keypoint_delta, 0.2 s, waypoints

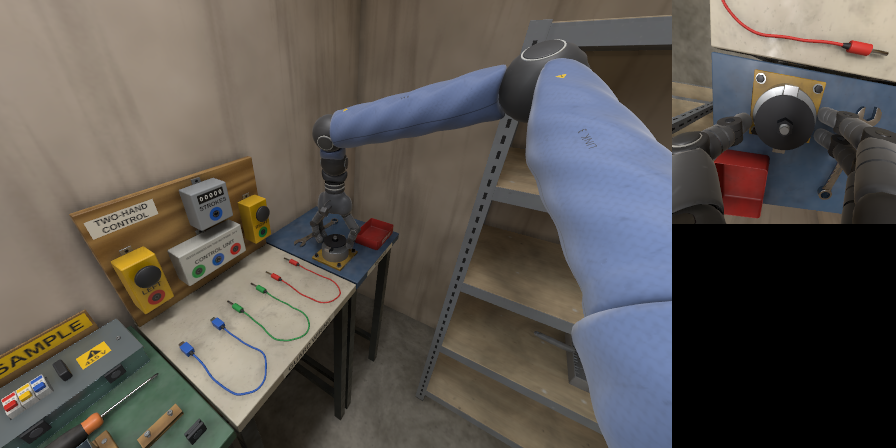R -3 509 727, 1 100 -1, -89 1 46, 82, tips 0 -53 177, 15 52 178, -15 52 178. Base. Head -13 31. Camera 582, 0 53 85, 100 0 0

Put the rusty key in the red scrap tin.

R497486498506499501498499505t500499500i500500500m500502500 B500500500 E501499
